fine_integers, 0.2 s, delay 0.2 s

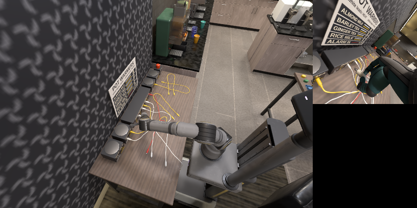R 540 -25 1024, 14 -12 -98, 25 -95 15, 1, tips 15 29 90, 15 47 92, 6 38 52. Base. Camera 303 478 1850, 18 -62 -76, -95 -31 3
53990,-2499,102379,29691,4015,1906,109,1524,2862,9048,1548,4678,9163,576,3785,5232,0,0,0

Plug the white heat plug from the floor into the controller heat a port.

52242,7233,114748,25095,10580,3794,0,1652,4442,8178,1952,3067,7855,576,3785,5232,2,-4,0
